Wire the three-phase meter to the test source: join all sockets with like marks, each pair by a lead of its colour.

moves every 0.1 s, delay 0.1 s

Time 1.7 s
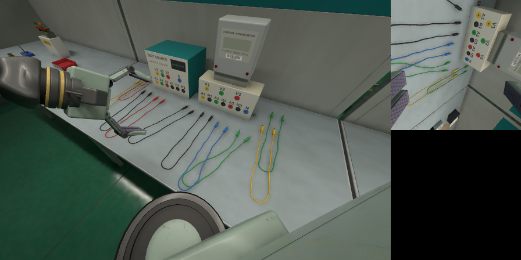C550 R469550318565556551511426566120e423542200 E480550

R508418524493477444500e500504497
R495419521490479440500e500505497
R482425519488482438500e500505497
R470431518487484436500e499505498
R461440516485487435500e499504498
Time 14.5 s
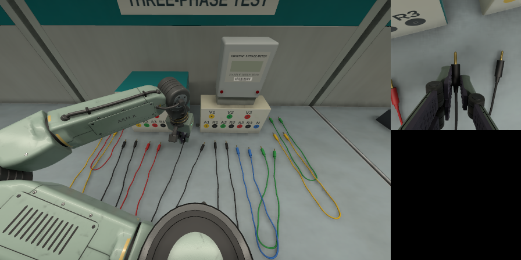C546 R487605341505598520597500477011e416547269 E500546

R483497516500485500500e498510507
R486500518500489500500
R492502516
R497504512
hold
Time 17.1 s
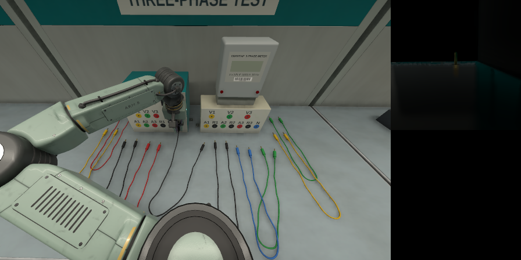C546 R480605357501598521600500496011e418550278 E500546

hold
hold
R500500499
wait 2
R500499499500500500510
R500499499500500500508
R500500499
hold
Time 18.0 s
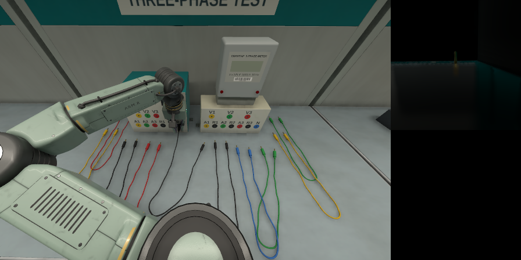C546 R480605356501598521600500496019e418550278 E500546

R500497499
R500490497
R504484493
R510481489
R522485485
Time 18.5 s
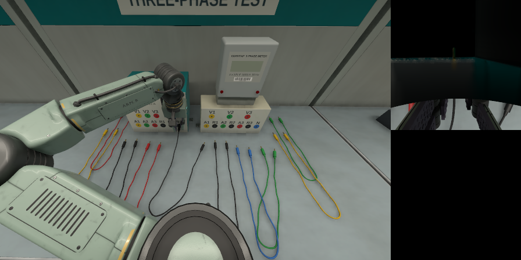C546 R481601354501598521600500496019e418549277 E500546

R535492484500501500500e506502517
R546498483
R551501483500502500500
R551500482e518497533
R548500483e519504536
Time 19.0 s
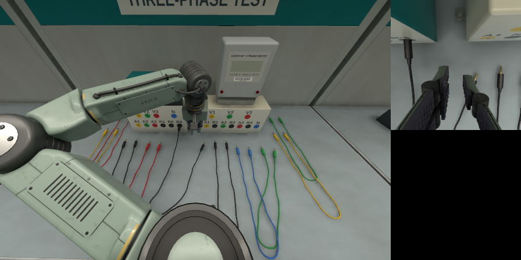C546 R504598345501598522600501494019e425546289 E500546

R542500485499501499500
R535500488
R526500491
R518500494
R510500497
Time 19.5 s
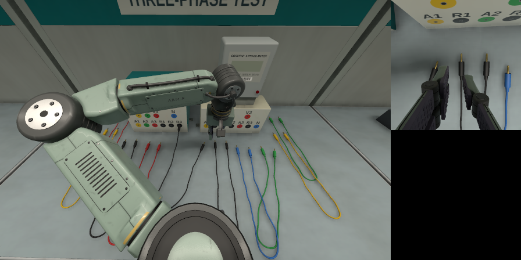C546 R520597339501598521600500493019e433545300 E500546

R504500498500501500500
hold
hold
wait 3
R500500501
hold
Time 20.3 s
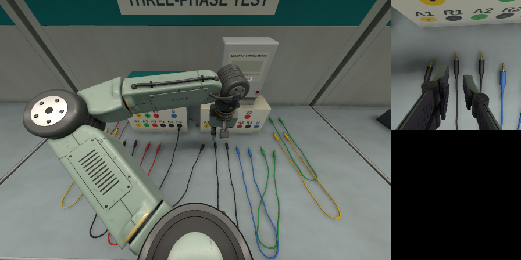C546 R522597338501598521600500492019e434544301 E500546

R500500501
hold
hold
R500505500
R500511500
R500520500
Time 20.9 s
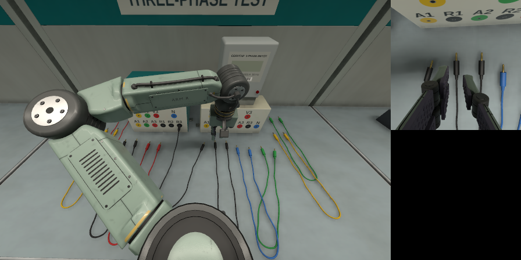C546 R522598338501598521600500492019e434545301 E500546

R500526500500499500500e499507503
R500527500e499507503
R501525500e498507503
R501521499
R500518499
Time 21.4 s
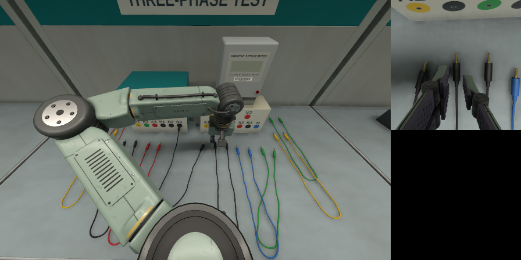C546 R522610339501598521600500493019e434549303 E500546

R500513500
R500509500
R500505500
hold
hold
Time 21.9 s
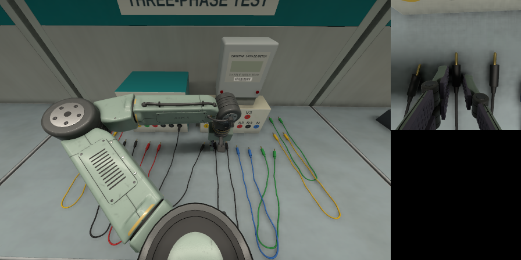C546 R522616339501598521600501493019e434551304 E500546

R500503500500500499481
hold
hold
hold
hold
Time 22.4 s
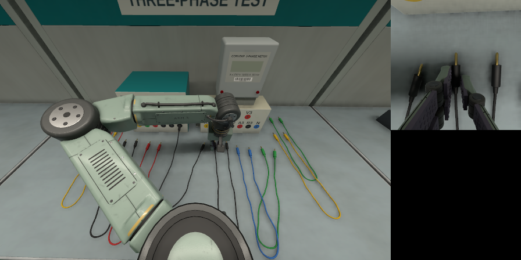C546 R522616339501598521600501493012e434552304 E500546

hold
hold
hold
R502499499
R502493497
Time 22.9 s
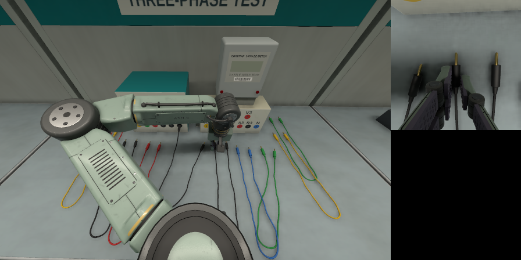C546 R522616339501598521600501493011e434551304 E500546

R499482495
R496471493
R487469495e493487483
R475473499
R462482503499499500500
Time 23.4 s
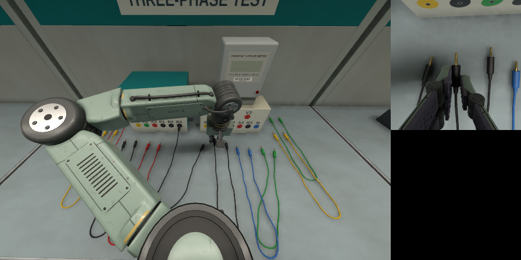C546 R518605336502598521600500493011e431548300 E500546

R453491507499498500500
R447496510500498501500
R448498510e478514463
R447498510500499501500e481512463
R448498511e485512467
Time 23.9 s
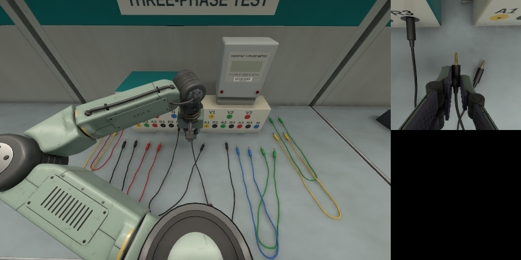C546 R493601340501598521600500495011e418554281 E500546

R452499510500499501500e488512472
R457501510500498501500e491510477
R468504511e495508487
R479510514e497508496
R490512514
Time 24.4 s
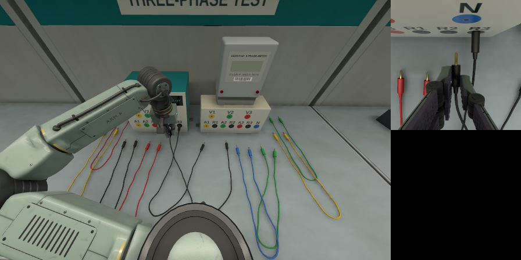C546 R472601346501598520600500497011e412560268 E500546

R496511512
R500507507
hold
hold
hold
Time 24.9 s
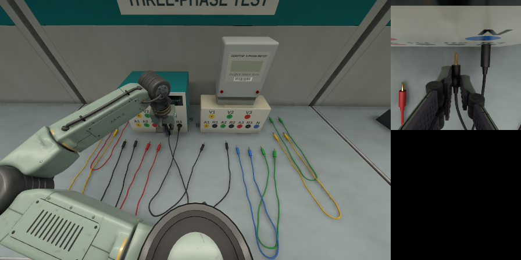C546 R470605350500598521600500497011e412563270 E500546

hold
R500500503
R500500507
R500500508
R500500508
R500499509501500500500
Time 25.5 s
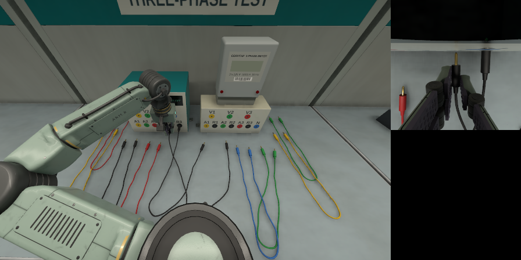C546 R470605353500598520600500497011e413563272 E500546

R500500510
R500500510
R500500511
R500500511
R500500512
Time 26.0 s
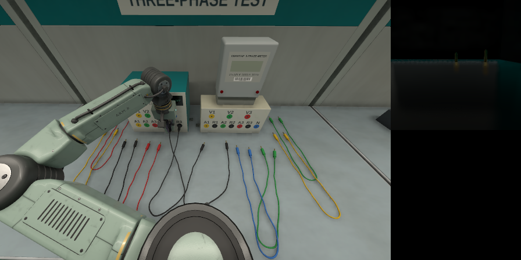C546 R470605357500598520600500497011e414563276 E500546

hold
hold
R499500504
R499500500e500496497
R500500499
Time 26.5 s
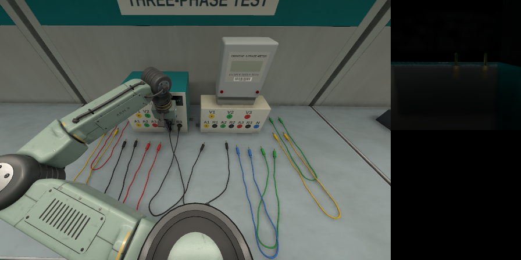C546 R470605357501598521600500497011e414563276 E500546

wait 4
R499500499
hold
hold
R500500500
hold
hold
hold
R500500500500500500510
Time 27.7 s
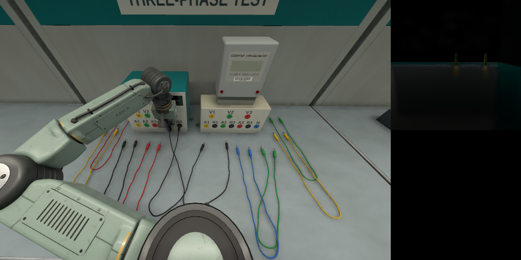C546 R470605357500598521600500497011e414562275 E500546

R500500500500500500508
hold
hold
R500497498
R500491495
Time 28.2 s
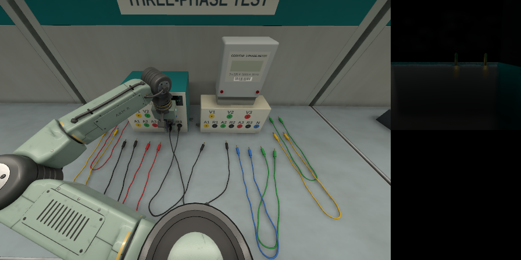C546 R470605357501598521600500497019e414562275 E500546

R502486492
R508482490
R519484489
R533490489e507487512
R545497488499501500500e510487520
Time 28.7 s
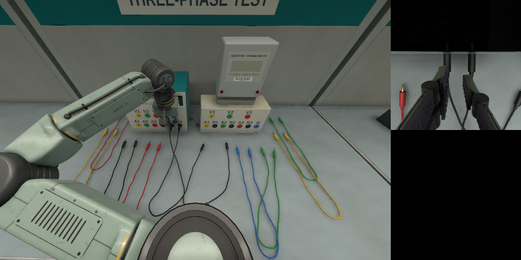C546 R475598352500598521600500497019e415559275 E500546

R551500488e513486525
R553500487500502500500e517484528
R555500487e520484531
R554500487500501499500e523485532
R553500487499501499500e526486533
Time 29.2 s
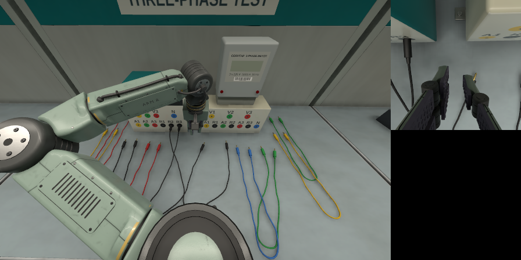C546 R502597346500598521600501495019e423551288 E500546

R553500487e529485533
R549500488500501499500e530493534
R544500489e528505536
R536500491500501499500e525506530
R529500494
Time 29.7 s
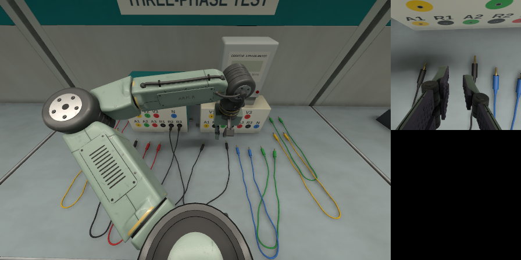C546 R528598339501598521600500494019e438546306 E500546

R519499496500501500500
R511499497
hold
hold
R500501500
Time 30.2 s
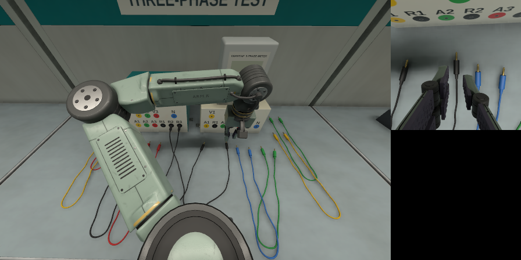C546 R535597337501598521600500493019e445545312 E500546

hold
R500502500
R500506500
R500513500
R501522500
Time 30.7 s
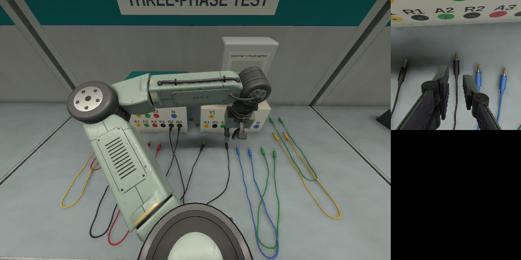C546 R535599337501598521600500493019e445546312 E500546

R501527500
R500527500e499509503
R500524500e499507502
R500520500
R500517499
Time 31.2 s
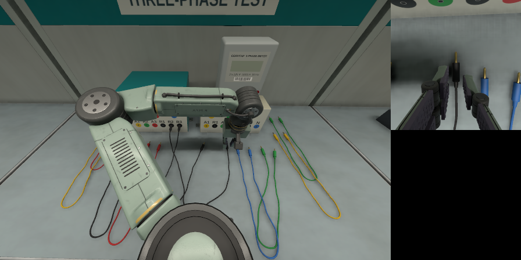C546 R535612337501598521600500493019e445550314 E500546

R500513500
R500508500
R500503500
hold
R500503500500500499481
hold
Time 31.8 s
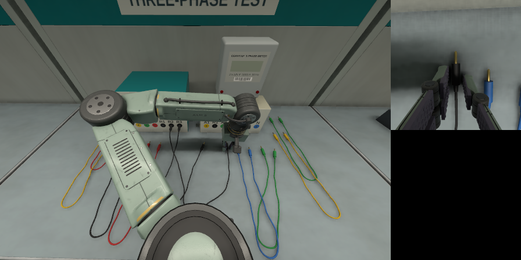C546 R535616337501598521600500493019e445553315 E500546

hold
hold
R502503500
hold
hold
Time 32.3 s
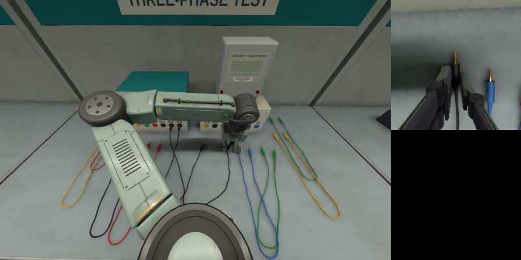C546 R535616337501598521600500493011e445553315 E500546

hold
R502501499
R502495497
R502487496
R503476497500499500500
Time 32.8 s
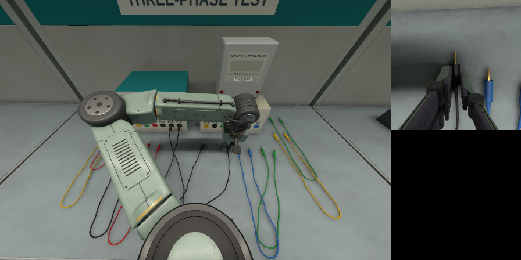C546 R535615337502598521600500493011e444553315 E500546

R507472502e509483500
R513478513500497501500
R516486521500497500500
R514494525500497500500
R509499522
